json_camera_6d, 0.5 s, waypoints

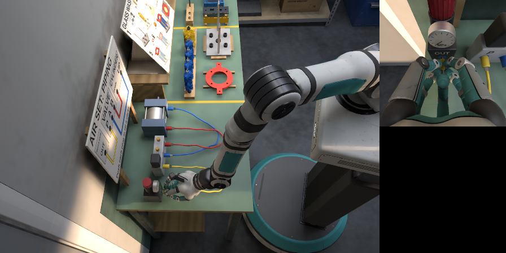R -77 246 1121, -72 33 62, 59 -19 79, 19, tips 0 -16 147, 15 -5 147, 3 14 150, 13 -17 93, -15 2 150. Base. Camera 1150, -6 -50 -86
{"arm": {"position": [-0.077, 0.246, 1.121], "rotation": [-0.379, -0.924, 0.055, 0.588, -0.194, 0.785], "gripper": 0.019, "thumb": [0.000, -0.016, 0.147], "index": [0.015, -0.005, 0.147], "middle": [0.003, 0.014, 0.150], "ring": [0.013, -0.017, 0.093], "little": [-0.015, 0.002, 0.150]}, "base": [0.000, 0.000, 0.000]}

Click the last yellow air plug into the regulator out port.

{"arm": {"position": [-0.097, 0.243, 1.116], "rotation": [-0.373, -0.926, 0.052, 0.580, -0.189, 0.792], "gripper": 0.005, "thumb": [0.000, -0.016, 0.147], "index": [0.015, -0.005, 0.147], "middle": [-0.004, 0.004, 0.144], "ring": [0.013, -0.017, 0.094], "little": [-0.002, 0.004, 0.144]}, "base": [0.000, 0.000, 0.000]}
